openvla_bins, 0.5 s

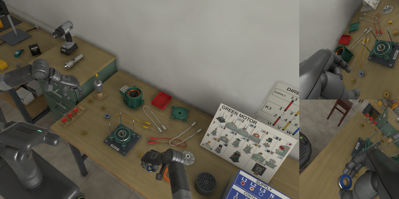R -3 350 1160, -7 66 75, -86 -42 29, 28, tips 14 19 124, 24 62 125, 6 63 125, -10 42 58, -22 41 52. L -386 -19 1158, -5 66 75, -93 24 -28, 24, tips 16 -19 124, 15 -75 125, 6 -43 74, -10 -40 66, -22 -39 59. Base. Camera 1225, 5 -66 -75

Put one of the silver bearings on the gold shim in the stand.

86 49 139 128 130 132 37 128 128 128 128 128 128 128 128 128 128 128 128 128 128 128 128 128 128 128 128 128 64 128 128 128 128 128 128 128 128 128 128 128 128 128 128 128 128 128 128
